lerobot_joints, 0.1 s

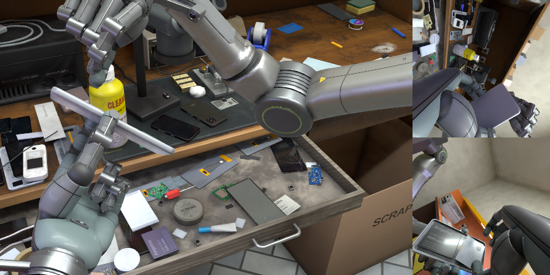R joints 55 17 88 104 -86 -64, 649 -25 474, 14 77 -62, -43 61 67, 34, tips 18 20 133, 18 91 134, 7 52 88, -12 48 79, -25 46 71. L joints 30 5 104 88 -67 102, 627 0 428, -15 -77 62, -54 59 60, 67, tips 18 -14 148, 28 -99 149, 7 -99 149, -12 -51 67, -26 -50 61. Torso joints 656. Camera 368 378 749, 26 -75 -60, -94 -34 2
{"right_j1.pos": 55.0, "right_j2.pos": 17.4, "right_j3.pos": 88.4, "right_j4.pos": 104.0, "right_j5.pos": -85.6, "right_j6.pos": -64.0, "right_grip.pos": 30, "right_thumb_x.pos": 18.5, "right_thumb_y.pos": 19.9, "right_thumb_z.pos": 133.1, "right_index_x.pos": 18.4, "right_index_y.pos": 91.2, "right_index_z.pos": 134.2, "right_middle_x.pos": 7.5, "right_middle_y.pos": 51.7, "right_middle_z.pos": 88.2, "right_ring_x.pos": -11.5, "right_ring_y.pos": 48.1, "right_ring_z.pos": 79.1, "right_little_x.pos": -25.2, "right_little_y.pos": 46.4, "right_little_z.pos": 70.7, "left_j1.pos": 30.4, "left_j2.pos": 4.9, "left_j3.pos": 103.8, "left_j4.pos": 87.7, "left_j5.pos": -66.8, "left_j6.pos": 102.4, "left_grip.pos": 59, "left_thumb_x.pos": 18.1, "left_thumb_y.pos": -13.8, "left_thumb_z.pos": 147.8, "left_index_x.pos": 27.6, "left_index_y.pos": -98.9, "left_index_z.pos": 149.1, "left_middle_x.pos": 7.2, "left_middle_y.pos": -99.1, "left_middle_z.pos": 149.0, "left_ring_x.pos": -12.3, "left_ring_y.pos": -51.4, "left_ring_z.pos": 66.7, "left_little_x.pos": -26.1, "left_little_y.pos": -49.8, "left_little_z.pos": 60.7, "t1.pos": 656.4}

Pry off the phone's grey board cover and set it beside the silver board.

{"right_j1.pos": 55.0, "right_j2.pos": 17.3, "right_j3.pos": 88.3, "right_j4.pos": 103.8, "right_j5.pos": -85.6, "right_j6.pos": -64.1, "right_grip.pos": 30, "right_thumb_x.pos": 18.4, "right_thumb_y.pos": 20.2, "right_thumb_z.pos": 133.1, "right_index_x.pos": 18.4, "right_index_y.pos": 91.2, "right_index_z.pos": 134.2, "right_middle_x.pos": 7.5, "right_middle_y.pos": 51.8, "right_middle_z.pos": 88.0, "right_ring_x.pos": -11.6, "right_ring_y.pos": 48.2, "right_ring_z.pos": 79.0, "right_little_x.pos": -24.9, "right_little_y.pos": 46.3, "right_little_z.pos": 70.7, "left_j1.pos": 30.4, "left_j2.pos": 4.9, "left_j3.pos": 103.8, "left_j4.pos": 87.7, "left_j5.pos": -66.8, "left_j6.pos": 102.4, "left_grip.pos": 46, "left_thumb_x.pos": 22.1, "left_thumb_y.pos": -57.8, "left_thumb_z.pos": 136.7, "left_index_x.pos": 26.0, "left_index_y.pos": -75.8, "left_index_z.pos": 146.1, "left_middle_x.pos": 6.6, "left_middle_y.pos": -75.6, "left_middle_z.pos": 143.1, "left_ring_x.pos": -11.6, "left_ring_y.pos": -51.0, "left_ring_z.pos": 66.2, "left_little_x.pos": -25.6, "left_little_y.pos": -49.8, "left_little_z.pos": 60.7, "t1.pos": 656.4}
